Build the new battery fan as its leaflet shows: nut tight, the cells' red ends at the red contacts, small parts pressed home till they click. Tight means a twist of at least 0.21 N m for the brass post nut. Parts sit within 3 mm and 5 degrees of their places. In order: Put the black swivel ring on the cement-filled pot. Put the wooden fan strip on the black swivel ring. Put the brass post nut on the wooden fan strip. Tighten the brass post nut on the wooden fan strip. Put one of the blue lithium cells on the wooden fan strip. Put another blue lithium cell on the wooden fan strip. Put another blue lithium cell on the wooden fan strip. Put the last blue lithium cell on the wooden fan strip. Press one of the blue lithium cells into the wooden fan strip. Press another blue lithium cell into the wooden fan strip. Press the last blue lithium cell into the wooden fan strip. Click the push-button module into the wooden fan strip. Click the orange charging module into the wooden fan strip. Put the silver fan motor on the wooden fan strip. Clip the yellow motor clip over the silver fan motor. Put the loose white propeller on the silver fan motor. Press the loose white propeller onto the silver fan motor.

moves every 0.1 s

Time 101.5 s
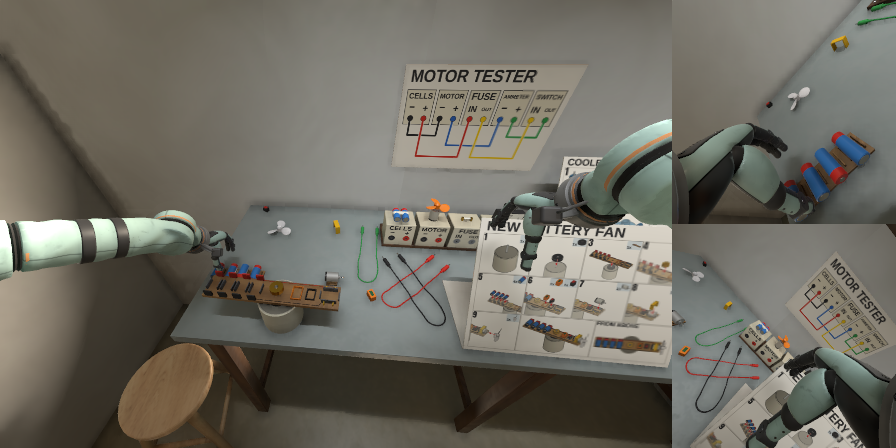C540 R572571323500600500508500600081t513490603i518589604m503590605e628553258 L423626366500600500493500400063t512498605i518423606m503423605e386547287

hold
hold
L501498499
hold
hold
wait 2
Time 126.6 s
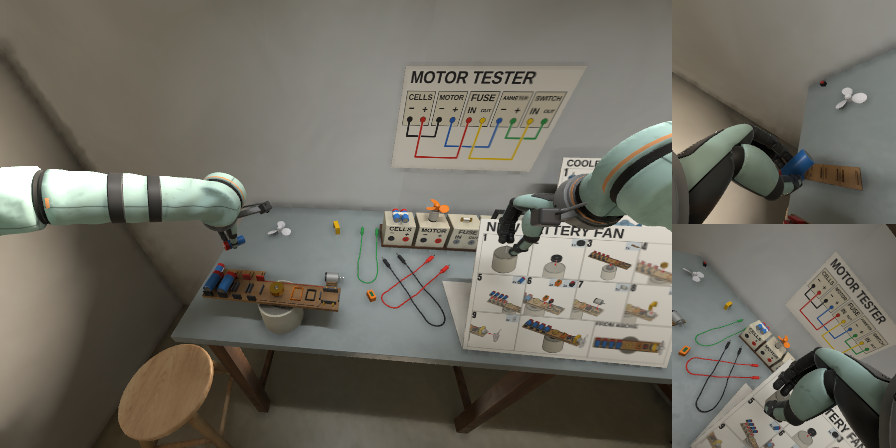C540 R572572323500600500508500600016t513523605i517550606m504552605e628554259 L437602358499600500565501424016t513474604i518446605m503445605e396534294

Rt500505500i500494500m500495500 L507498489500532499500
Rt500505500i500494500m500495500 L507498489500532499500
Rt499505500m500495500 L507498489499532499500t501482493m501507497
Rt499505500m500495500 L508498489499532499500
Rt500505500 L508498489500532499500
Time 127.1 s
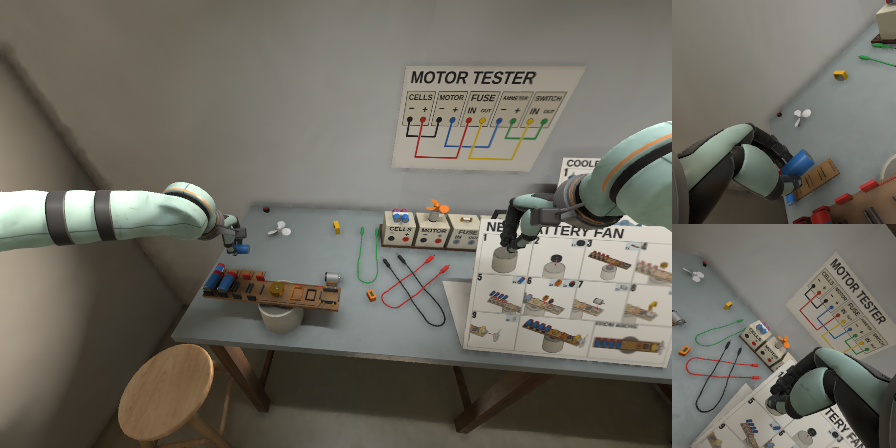C540 R572572323500600500508500600000t513531605i517542606m504544606e628554259 L442602352499600500502500400016t513474604i518446605m504445605e385536284

Rt500505500 L507499489500532499500
Rt500504499i500497499m500498499 L507500489500532499500e493500490
Rt502514494i499490496m500495497 L508501489500532499500e497497494
Rt503526487i498482491m500491495 L508501490499532499500e498500497
Rt503519492i499487494m500494497 L508500490499532499500
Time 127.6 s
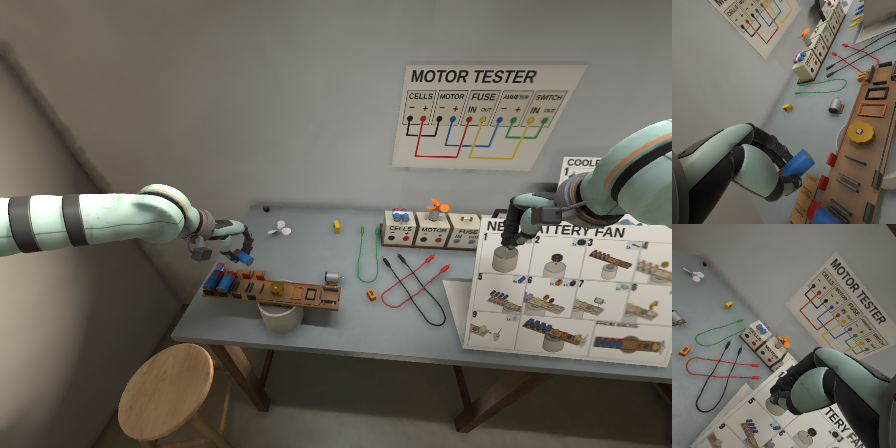C540 R572571323500600500508500600000t512536604i517541605m503540604e628553259 L446602346499600501443500418016t513474604i518446605m504445605e381536279

Rt502509497i499492497m501498499 L508501490499532499500
Rt502499500i501499500m501501501 L507501490500531499500
L508501490500532499500
Rt501500499i501498499m500501500 L508501489499532500500
L508501489499532500500
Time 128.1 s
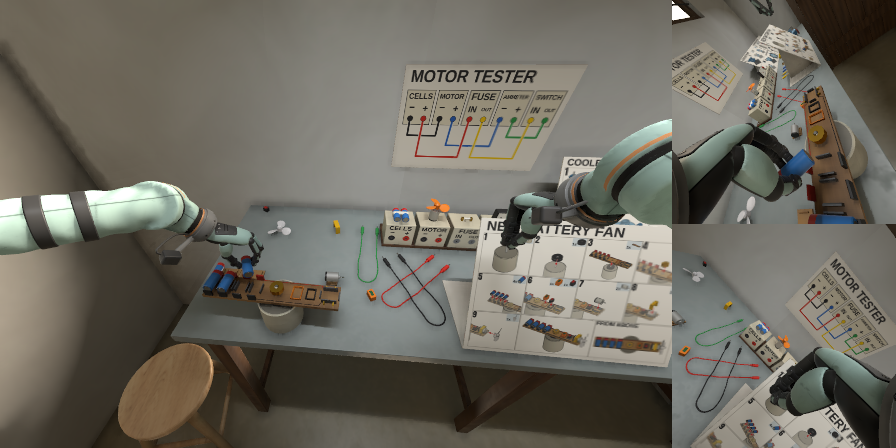C540 R572571323500600500508500600000t512535604i518542605m503541605e628553259 L450603341500600501408500460016t513474604i518446605m504445605e382541281

L508500490499531499500
Rm500499500 L508500491499529500500
L506500493500521500500
L503500495500513500500
L501499496500507500500
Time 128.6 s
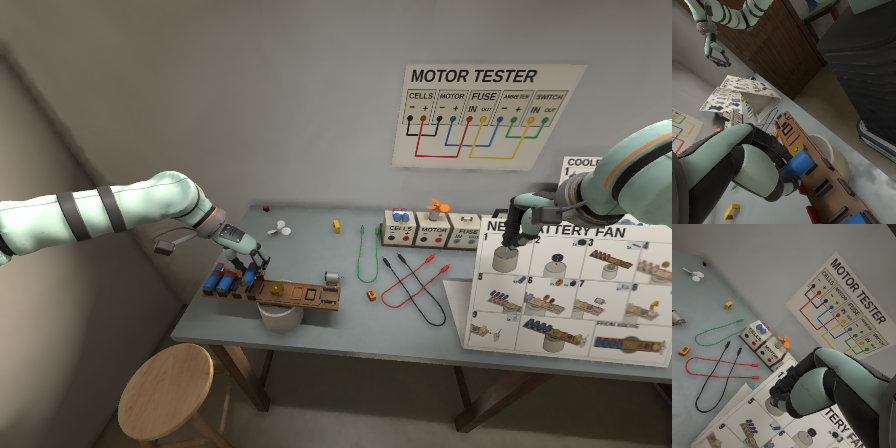C540 R572571323500600500508500600000t511534604i518540605m503540605e628553258 L454604336500600500401500511016t513474604i518446605m504445605e385546286

Ri501501500
hold
Rt500502499
Lt502483494
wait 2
L501507499499497500500
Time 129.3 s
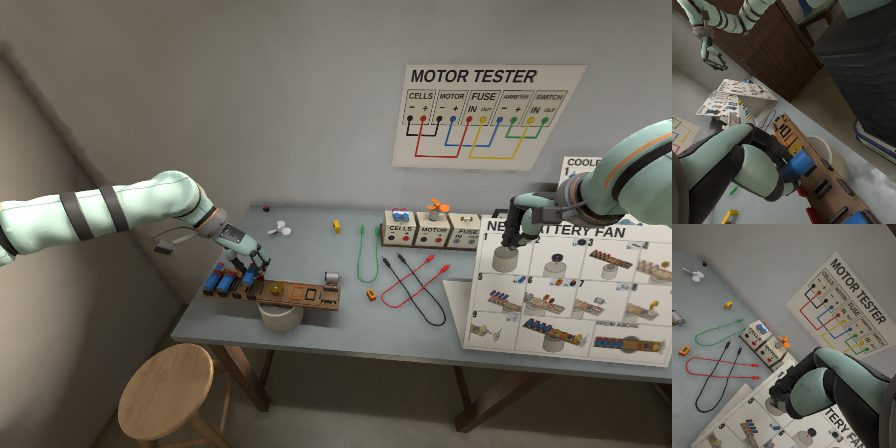C540 R572571323500600500508500600000t511533603i519539605m503540605e628553259 L454604336500600500401500512016t513474604i518446605m504445605e386546287

L502515499498494501500
L501514499
L500508499500498500500e501502501
L500503499e502499502
hold
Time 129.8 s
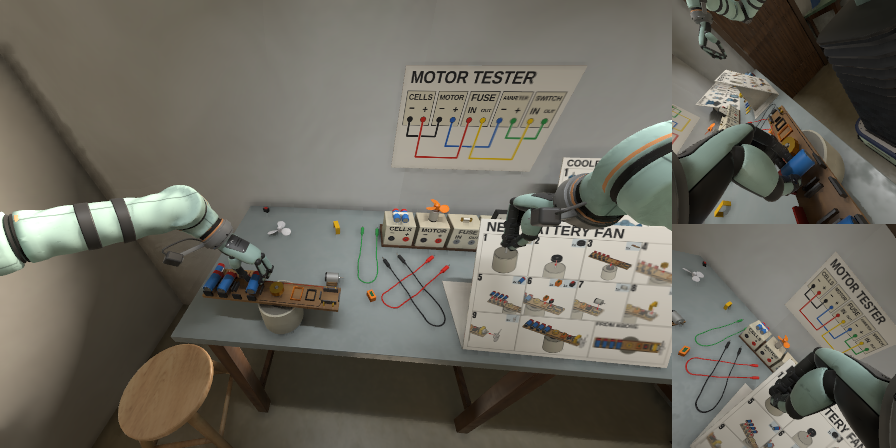C540 R572572323500600500508500600000t511533603i519539605m503540605e628553259 L454611336500600498400500507016t513474604i518446605m504445605e386548288

hold
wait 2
L500500499500501500500m500508496
Rt501503499 L500501499500503500500
L500502499
L500504500
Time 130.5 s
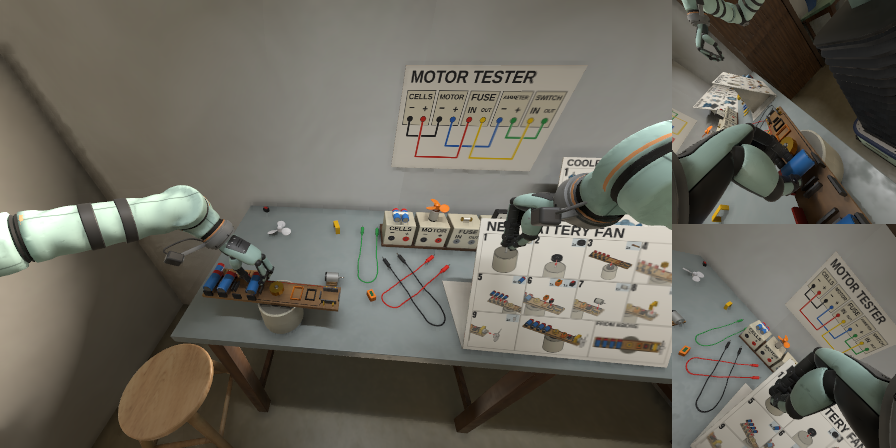C540 R572571323500600500508500600000t511534603i519540605m503540605e628553259 L454612336500600498400500509016t513474604i518446605m504446604e387549288

L500504499
L500503499
hold
L500501500
hold
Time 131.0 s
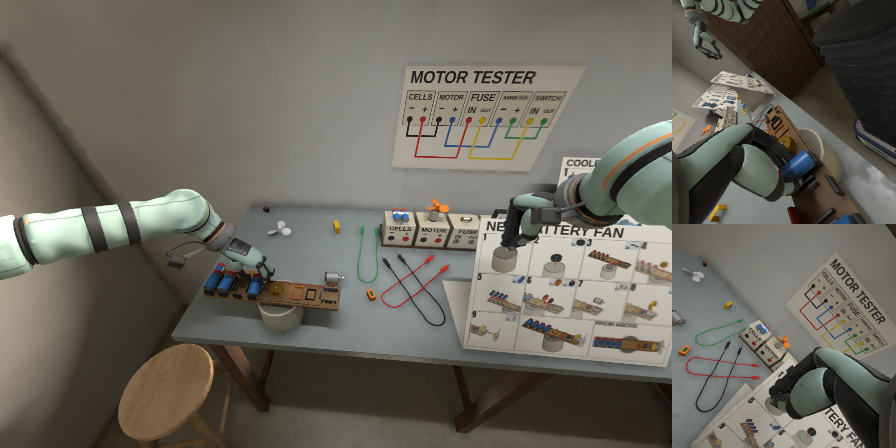C540 R572571323500600500508500600000t511534603i519540605m503540605e628554259 L454613337500600498400500509016t514475604i518446605m504446604e387550289

hold
Ri500501500
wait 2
L499500500t500491498i500506498m500503499
L499499500t499500500i500501500m500501500
Lt500501500i500499500m500499500
Lt500501500i500498500m500498500
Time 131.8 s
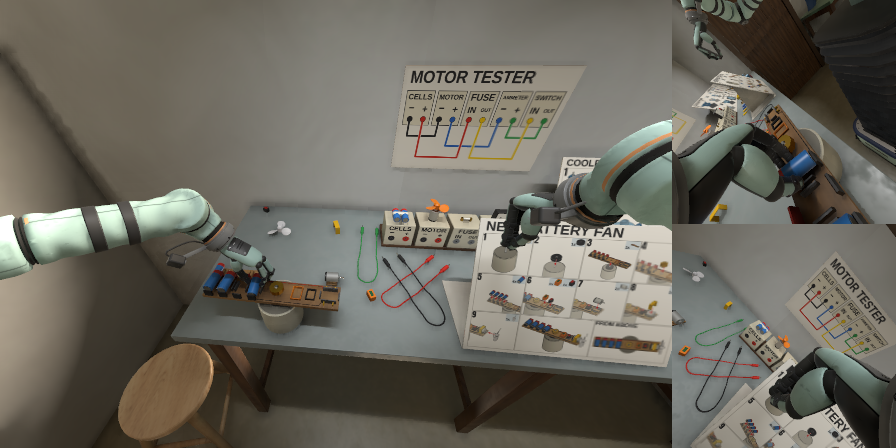C540 R572571323500600500508500600000t511534603i519540605m503540605e628554259 L454613337500600498400500509018t514476604i518446605m504446604e387550289

L500499499t500501500i500498500m500498500
Rt500502499 Lt500502500i500497500m500497500
L500494498t500504500i500496500m500497500
L500489499m500499500
L498482501499497499500m500499501
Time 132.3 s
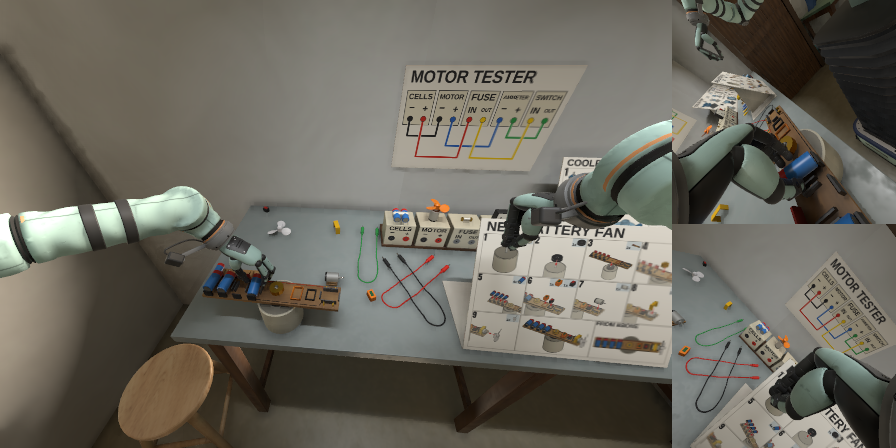C540 R572571323500600500508500600000t511533603i518539605m503540605e628553259 L454611337500600498400500509026t514480604i518441605m504442604e387549288

L494478503499493499500t499502500i500499500m500498501
L486481508498486499500
L478488514497479499500i500499500
L472493518496473499500
L469496519496470499500
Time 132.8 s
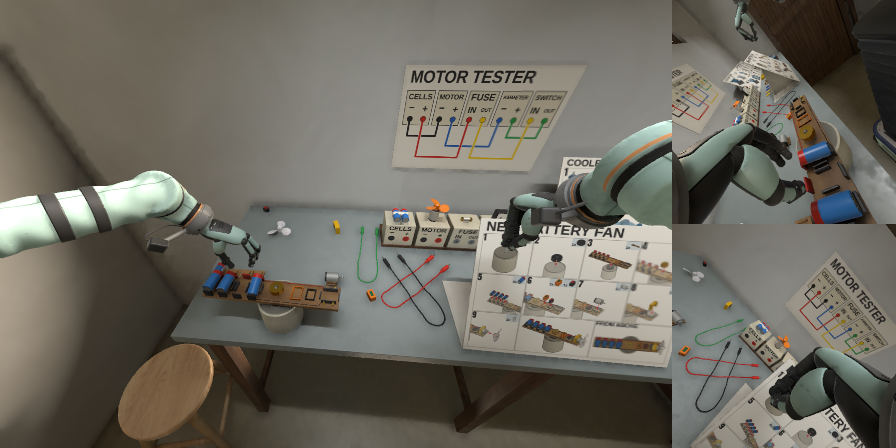C540 R572571323500600500508500600000t511533603i518539605m503540605e628554259 L445603343503600494403501477030t513482604i518440605m504440605e383544283

L469497519496469499500e493491490
L470497520496469499500
L470497520497469498500
L469498519497469497500
L469500519498469497500
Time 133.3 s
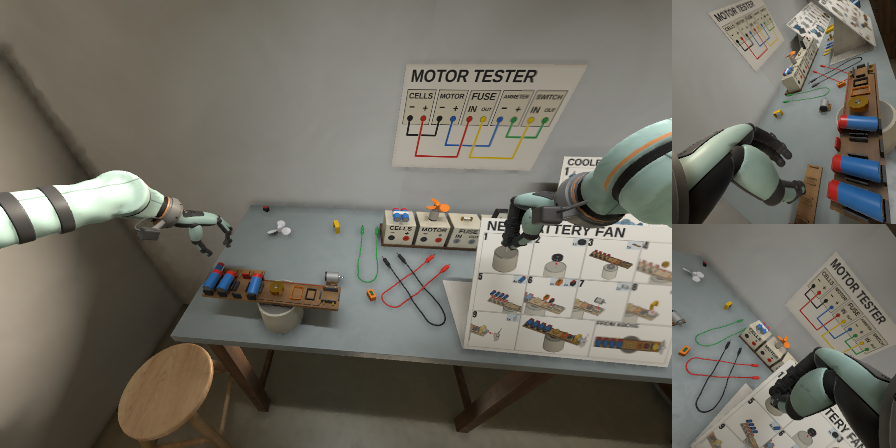C540 R572571323500600500508500600000t511533603i518539605m503540605e628553259 L428602354512599490433501426030t513482604i518439605m504440605e379541278

L469501519499468497500
L470500519499469497500
L471501518498470497500
L475507515499474497500e504496505
L481515512500480498500
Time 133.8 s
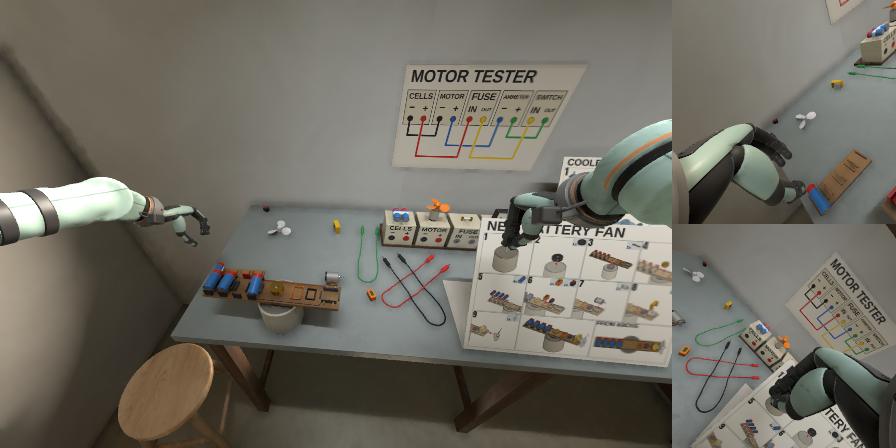C540 R572571323500600500508500600000t511533603i518540605m503540605e628553259 L413605365524597496483500401030t513482604i518439605m504440605e379539277

L489524506500489499500
L497533501500496500500
L500535500
Rt501503500 L500533499
L500525499
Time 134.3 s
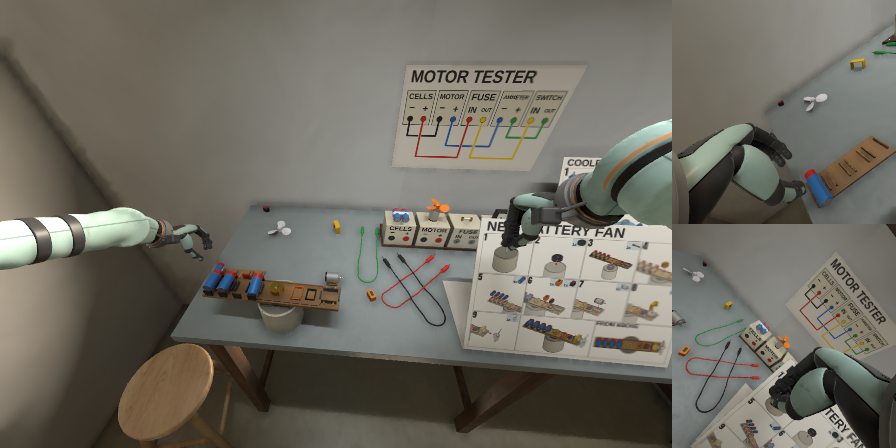C540 R572571323500600500508500600000t511533603i519540605m503540605e628553259 L410622367525597498494500400030t513482604i518439605m504440605e381546281

L501515499
L501506498
hold
hold
hold
hold
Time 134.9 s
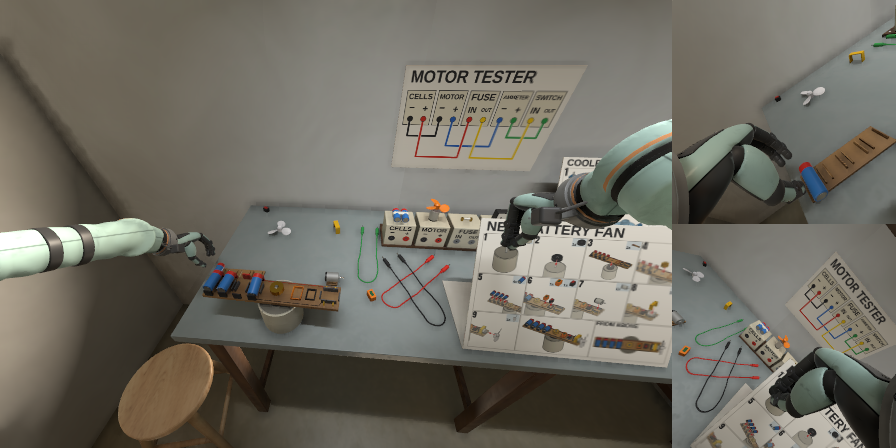C540 R572571323500600500508500600000t512534604i519540605m503540605e628553259 L410627367525597498494500400030t513482604i518439605m504440605e382549282

L501500500t500506500i500495500m500494500
L502502500t500511500i500489500m500488500
L503505500500501501500t500515500i500485500m500484500
L503508500
L504511499m500494500
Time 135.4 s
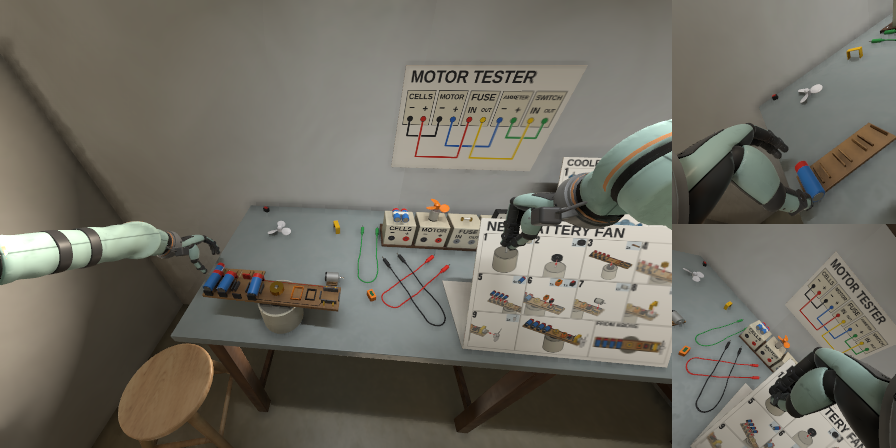C540 R572571323500600500508500600000t512534604i519541605m503540605e628553259 L411631368524597498493500400059t513496605i518425606m504424605e383550284

L504513499
L505514499
L504513499
L503510498
L502506498
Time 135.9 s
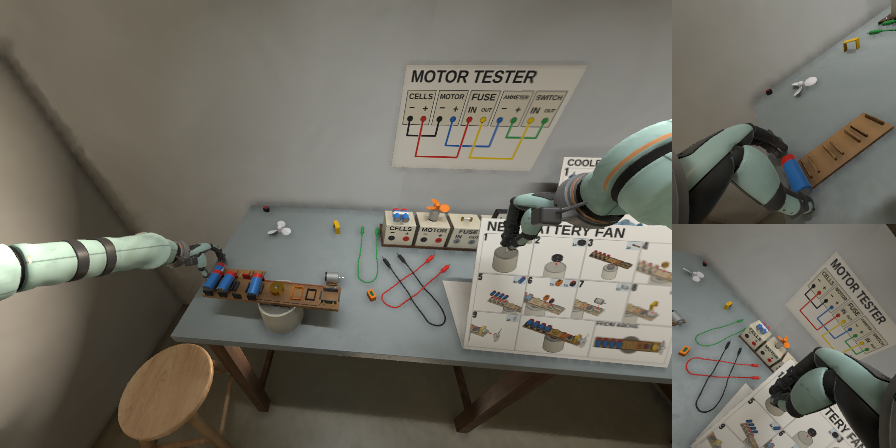C540 R572571323500600500508500600000t512534604i519541605m503540605e628553259 L413638368524597498493500400062t513498604i518424605m504424605e385555286

L501502499
Ri499500500 L501499499
hold
hold
hold
R492503500500498500500t501503499i500498499 Lt500497500i500503500m500503500
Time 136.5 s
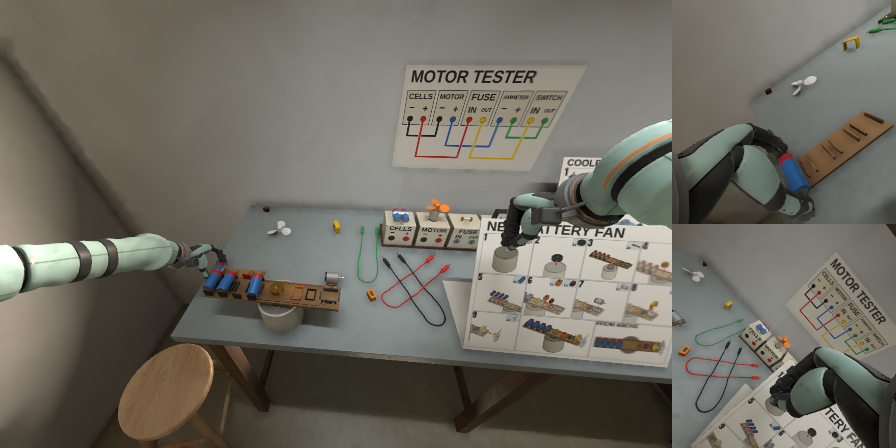C540 R572571323500600500508500600000t512534604i518542605m503540605e628553259 L413639368524597498493500400062t513498604i518424605m504424605e385555286

R482509501500495500500 L500499499t500491500i500508500m500508500
R467516505500491500500 L500500499t500487500i500512500m500512500
R454523507500488500500e477527534 L500499499500501500500t500488500i500512500m500512500
R447527506501486500500t501503499e470532536 L500499499t500496500i499502500m500501500
R444529504501485500500i500501500e467533533 Lt501489499i499505499m500501499
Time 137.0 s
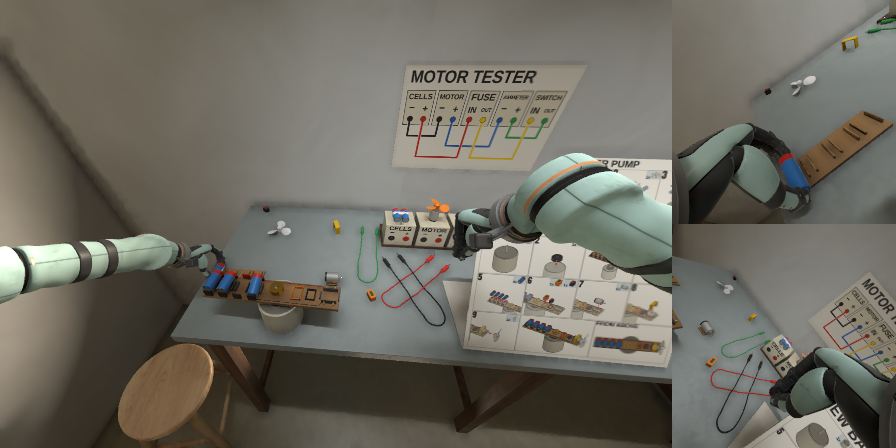C540 R553582326500600500490500599000t511534604i518540605m503540605e618564273 L413639368524597498492500400046t513491605i518433606m504433606e385556286

R443529504500485501500e463533530 Lt501480497i499509499m500503499
R444528505500485501500t501503499e462533525 Lt501479497i500511499m500505499
R445528505501486501500e460531521 L501496499t501478496i500514498m500508499e503496503
R450526505501487501500e462529516 L501493499t501479496m500509499e503494502
R463519504501490501500e471521509 L499486499m500509498e499493498
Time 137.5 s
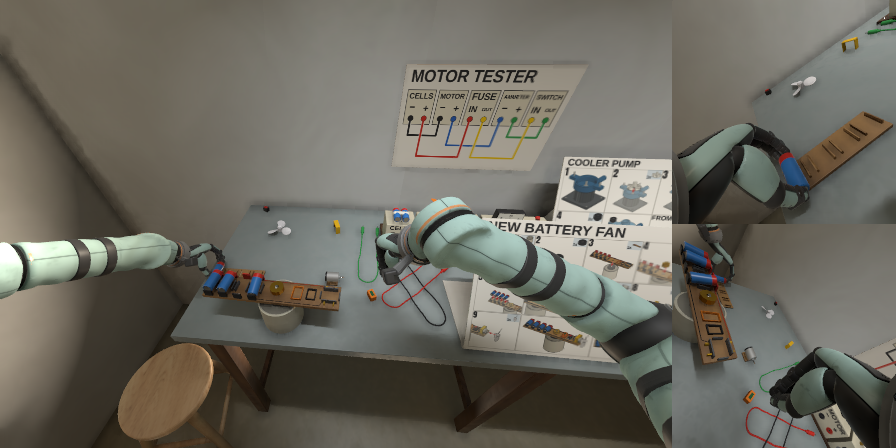C540 R522598329501600499463501593000t511533604i518540605m503540605e598580286 L413638367524597498492500400044t513488605i518432605m504432605e385554286

R477511501501493501500e481513504 L497477498e496490495
R490504499t501502499 L496468498
Ri501501500 L495464499
L497462499
L500461499
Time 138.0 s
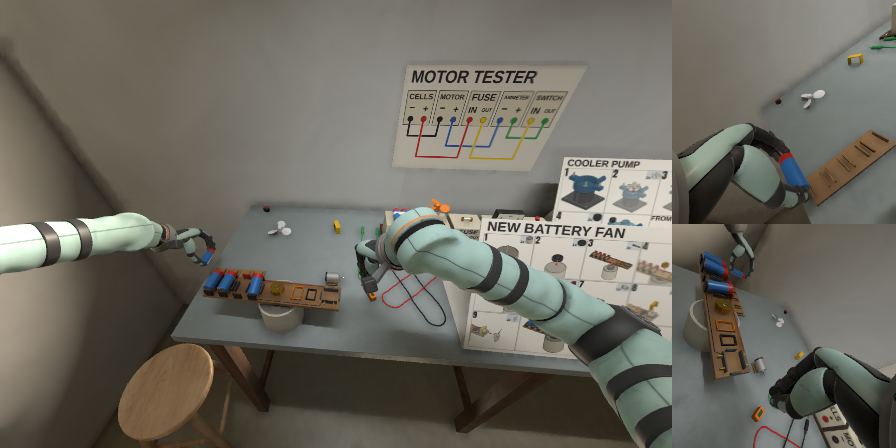C540 R516602330500600500458500591000t511533603i518540605m503540605e593583288 L410624368524597498492500400044t513488605i518433605m503432605e382546282

Ri500502500 L500461499
L502461498
L508465493500500501500
L517470486500500503500
Rt500502499 L529480476500501506500
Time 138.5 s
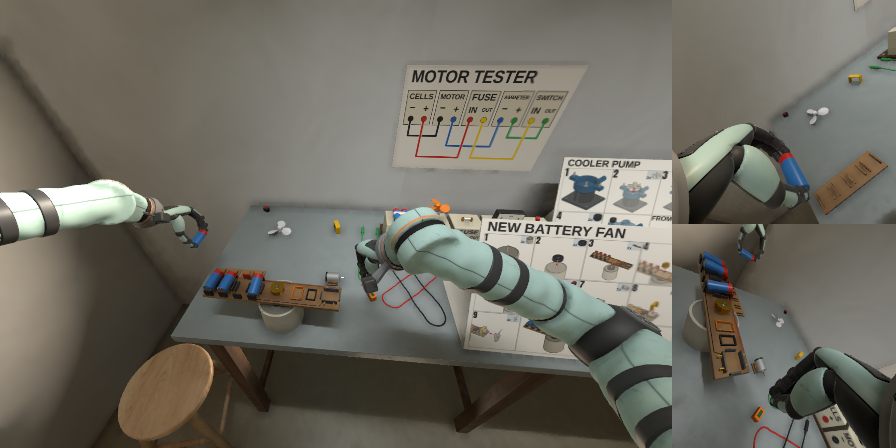C540 R516602330500600500458500591000t511533603i518540605m503540605e593583287 L413603365522598498492500400044t513488605i518433605m503432605e380536276

L541489466500502508500
L547495461501502508500
L548499460501502508500e504491502
L548503460500502508500
L544505463500502508500
